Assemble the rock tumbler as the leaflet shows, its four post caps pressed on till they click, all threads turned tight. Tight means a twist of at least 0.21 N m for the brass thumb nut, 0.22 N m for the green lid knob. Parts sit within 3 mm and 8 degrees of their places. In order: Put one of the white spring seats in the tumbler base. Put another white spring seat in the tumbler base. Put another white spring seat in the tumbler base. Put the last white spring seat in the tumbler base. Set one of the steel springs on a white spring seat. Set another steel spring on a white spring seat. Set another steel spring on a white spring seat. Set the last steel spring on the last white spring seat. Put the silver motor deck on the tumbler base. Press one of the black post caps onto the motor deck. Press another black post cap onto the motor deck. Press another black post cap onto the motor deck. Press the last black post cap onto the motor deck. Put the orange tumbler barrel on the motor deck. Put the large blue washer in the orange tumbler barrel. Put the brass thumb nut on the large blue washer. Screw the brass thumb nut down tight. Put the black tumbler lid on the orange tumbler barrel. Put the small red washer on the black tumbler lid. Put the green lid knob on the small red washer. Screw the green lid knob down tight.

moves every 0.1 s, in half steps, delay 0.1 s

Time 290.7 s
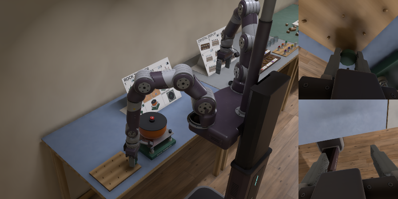C535 R611731664500600500570500571094e619620620 L477796531501600500528500596034e492671531

L504400500500496500500
L504392500500496500500
L508390506501494498500
L513400515501494498500
L514422522501496498500
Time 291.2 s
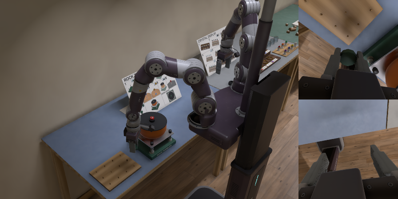C535 R611731664500600500570500571094e619620620 L478767533499600501523500597034e506645531

L515444525501494498500
L511466523501488498500
L510478520500480500500
L514480526500472500500
L518478533500466500500
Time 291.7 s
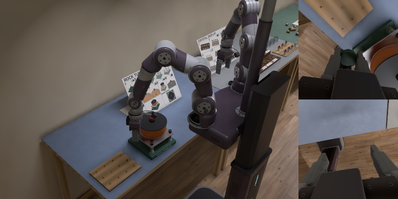C535 R611731664500600500570500571094e619620620 L481758538500600500512500599034e512639534

L522478539501464498500
L526482545501464498500
L527486552500462500500
L528490555500462500500
L530490555502462501500
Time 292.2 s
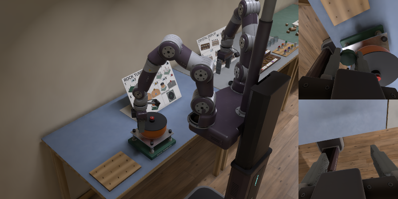C535 R611731664500600500570500571094e619620620 L488753552500600499474501597034e520634542

L531490556503462499500
L531490556503462499500
L530490558503462499500
L530490558500462500500
L530490558500462500500
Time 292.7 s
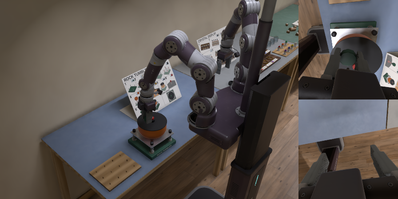C535 R611731664500600500570500571094e619620620 L495751567500600499443501582034e525633549

L528492555503466499500
L525492547503470499500
L518494533503478499500
L511496518502486501500
L506498507
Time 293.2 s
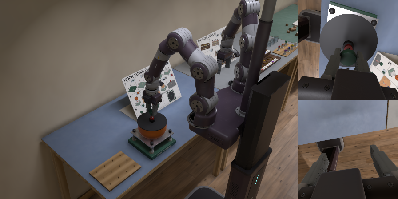C535 R611731664500600500570500571094e619620620 L501750577500600500425500567034e529632553

L502498501500498500500
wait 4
L501500498
hold
hold
hold
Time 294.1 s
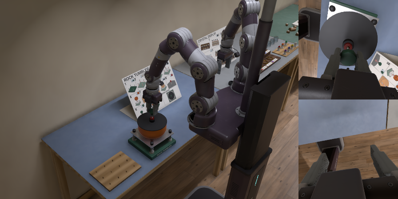C535 R611731664500600500570500571094e619620620 L501750578500600500424500565034e529632554

L501508498
L501516498
L501518498
L500514500
L501510498
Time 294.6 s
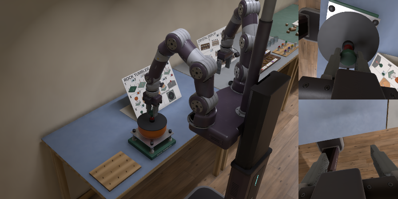C535 R611731664500600500570500571094e619620620 L501753578500600500424500565034e527634555

L501508498
hold
hold
hold
L500502500499544497500
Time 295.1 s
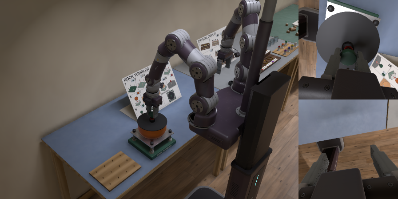C535 R611731664500600500570500571094e619620620 L501754578499600501424499565034e527635556

L500502500499586497500
L500502500498604499500
L500502500498608499500
L498502499498608499500
L498502499498608499500
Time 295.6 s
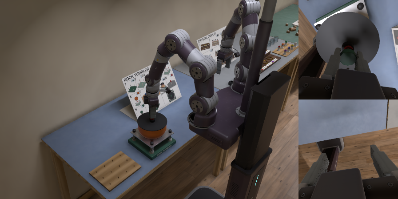C535 R611731664500600500570500571094e619620620 L501754578500600501493499600034e526635556

L498502499497608501500
L498502499497608501500
L498502499497608501500
L498502499497608501500
L498502499499608502500
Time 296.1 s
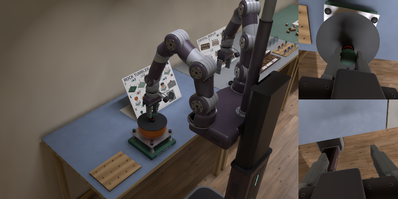C535 R611731664500600500570500571094e619620620 L501754578501600501579499561034e526635556

L498502499499610502500
L498502499499610502500
L498502499501608503500
L498502499501608503500
L498502499501610503500
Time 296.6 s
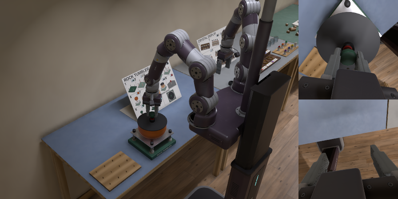C535 R611731664500600500570500571094e619620620 L501754578501600500591499459034e526635556

L498502499501610503500
L498502499502608501500
L498502499502608501500
L498502499502608501500
L498502499502608501500
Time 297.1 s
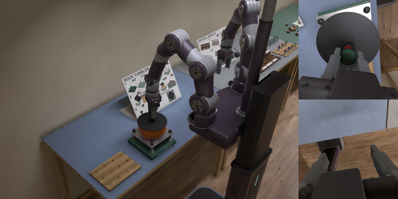C535 R611731664500600500570500571094e619620620 L501754578501600499526499403034e526635556

L498502499502600501500
L498502499502566501500
hold
hold
hold
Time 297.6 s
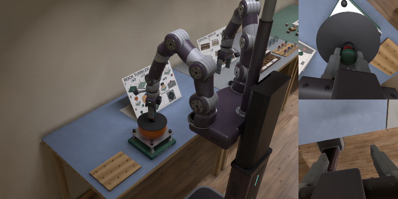C535 R611731664500600500570500571094e619620620 L501754578500600499469499405034e526635556

L499500497500500500500
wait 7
L501498498500500500510
hold
hold
hold
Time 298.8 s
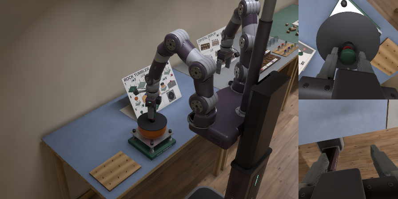C535 R611731664500600500570500571094e619620620 L501754578500600499469499405044e526635556

L501500498502490501500
L500502500502450501500
L500502500502408501500
L501500498500390500500
L501498498500386500500
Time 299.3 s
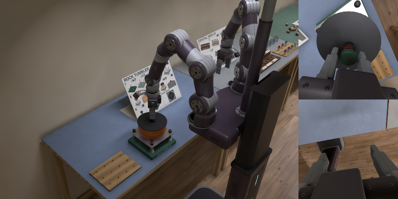C535 R611731664500600500570500571094e619620620 L501755578500600500514500401044e526635556

L501498498500388500500
L501500498500386500500
L501500498500386500500
L501498498500386500500
L501498498500386500500
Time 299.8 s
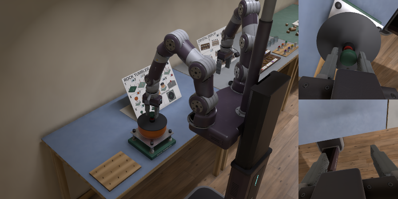C535 R611731664500600500570500571094e619620620 L501755578500600500596500472044e526635556

L501498498500386500500
L501498498500386500500
L501498498500386500500
L501498498500386500500
L501500498500386500500
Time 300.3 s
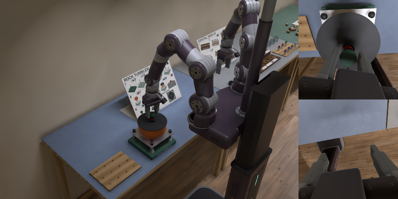C535 R611731664500600500570500571094e619620620 L501755578501600500573500569044e526635556

L501500498500386500500
L501498498500386500500
L501498498500386500500
L501498498499386502500
L501498498499388502500
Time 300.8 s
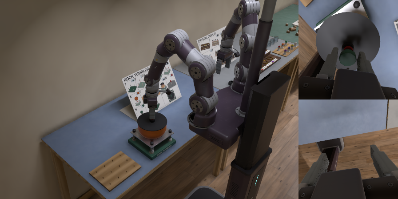C535 R611731664500600500570500571094e619620620 L501755578501600500477501597044e526635556

L501498498502386501500
L501498498502386501500
L501498498500386500500
L501498498500384500500
L500500500500396500500
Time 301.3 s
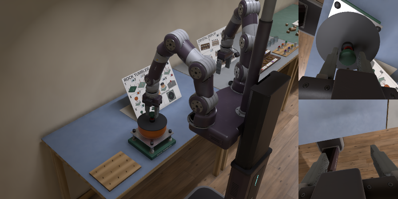C535 R611731664500600500570500571094e619620620 L501754578501600500408501538044e526635556

L501500498500438500500
L501498498
hold
L501498498500500500484
hold
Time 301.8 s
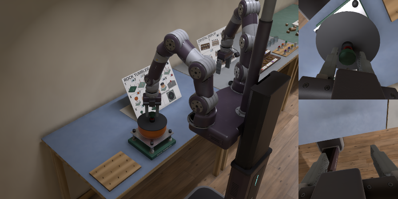C535 R611731664500600500570500571094e619620620 L501754578501600500400501501042e526635556

hold
hold
L500500500502510501500
L500500500502548501500
L500500500500586500490
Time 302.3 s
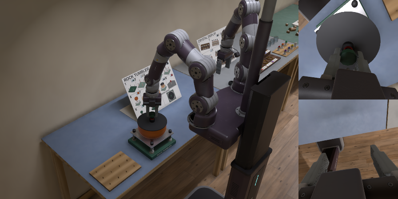C535 R611731664500600500570500571094e619620620 L501754578501600500401501515034e526635556

L500500500500602500500
L500500500500606500500
L500500500500606500500
L500500500502604501500
L500500500502606501500
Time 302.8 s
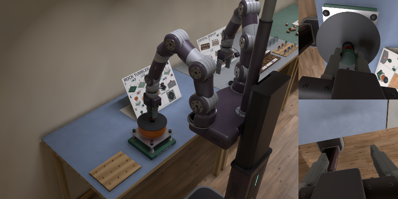C535 R611731664500600500570500571094e619620620 L501754578500600500455500589034e526635556

L500500500500604500500
L500500500500604500500
L500500500500606500500
L500500500500606500500
L500500500501606498500
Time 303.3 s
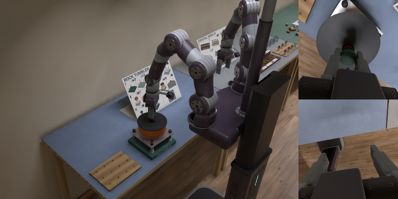C535 R611731664500600500570500571094e619620620 L501755578500600500539500592034e526635556

L500500500501604498500
L500500500500606500500
L500500500500606500500
L500500500501606498500
L500500500501604498500
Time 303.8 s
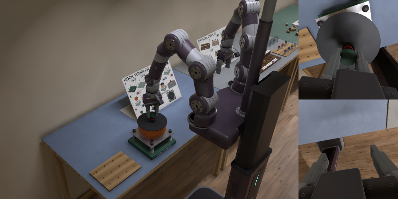C535 R611731664500600500570500571094e619620620 L501755578500600500598500520034e526635557

L500500500500606500500
L500500500500606500500
L500500500501604498500
L500500500501604498500
L500500500500604500500
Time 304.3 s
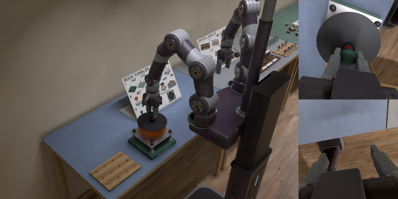C535 R611731664500600500570500571094e619620620 L501755578500600500572500431034e526635556

L500500500500606500500
L500500500500604500500
L500500500500604500500
L500500500500596500500
L500500500500558500500
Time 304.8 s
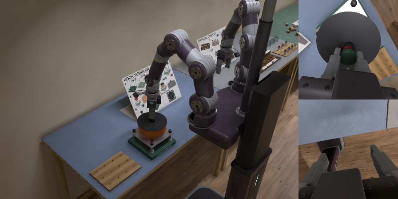C535 R611731664500600500570500571094e619620620 L501755578500600500484500401034e526635556

hold
L500500500500502500500
hold
L500500500500500500510
hold
hold
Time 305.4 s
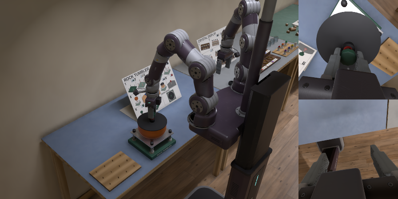C535 R611731664500600500570500571094e619620620 L501755578500600501467501406044e526635556

hold
L502498496500488500500
L502498496500448500500
L501500498500408500500
L501500498500390500500
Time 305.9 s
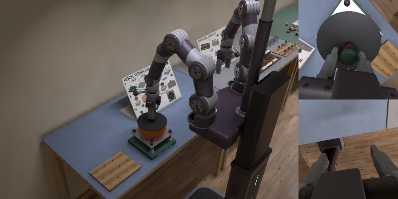C535 R611731664500600500570500571094e619620620 L501755578500600500482500402044e526635556

L501498498500386500500
L501498498500386500500
L501498498500386500500
L501500498500386500500
L501500498500386500500
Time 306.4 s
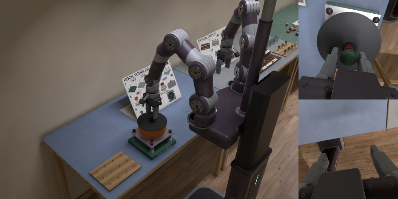C535 R611731664500600500570500571094e619620620 L501755578500600500582500443044e526635557

L501500498500386500500
L501498498500386500500
L501498498500388500500
L501498498500386500500
L503498499500386500500
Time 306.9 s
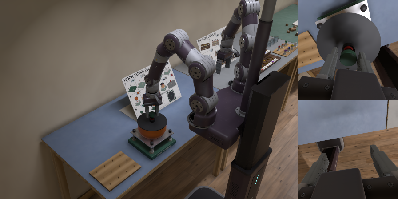C535 R611731664500600500570500571094e619620620 L501755578500600500591500542044e526635557

L503498499500386500500
L501500498500386500500
L501500498500386500500
L501498498502386501500
L501498498502386501500
